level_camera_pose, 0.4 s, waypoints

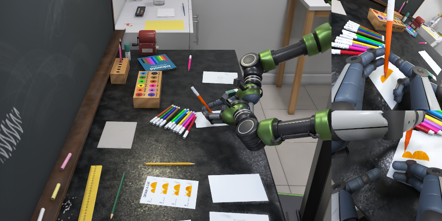R 211 718 1054, -59 61 -53, -53 20 83, 20, tips 0 -19 129, 12 18 131, -12 18 131. L 136 673 1066, -64 30 70, 59 -39 71, 3, tips 0 11 144, 12 -10 146, -12 -9 146. Base. Camera 734, -1 54 84, 100 2 0
R553679514441561447447520583020t500500500i500500500m500500500 L534668516436530570559461571003t500500500i500500500m500500500 B500500500

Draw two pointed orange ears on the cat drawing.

R553680514441561448447520583020i500501500 L534668516436530570559461571000t500483492i500518491m500517492
